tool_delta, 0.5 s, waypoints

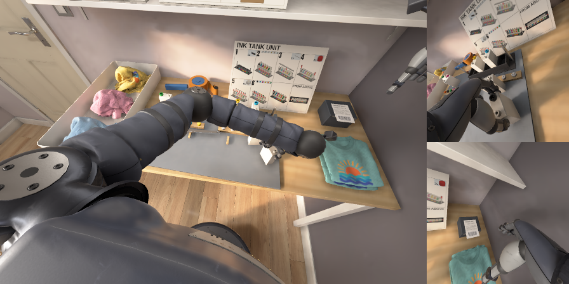R 527 278 390, 0 100 0, 81 0 58, 96, tips 15 -12 123, 21 106 124, 4 106 125, -13 107 122, -28 104 102. L 228 537 328, 0 100 0, 28 0 -96, 56, tips 15 -10 124, 24 -81 125, 6 -81 125, -10 -40 65, -21 -39 59. Base. Head 27 56. Camera 620, 0 83 56, 100 0 0

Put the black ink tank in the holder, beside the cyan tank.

R500500500500500499500 L502495473500500499483t502462491i498519497m500520495r500500494l501499495 B500500500 E499499
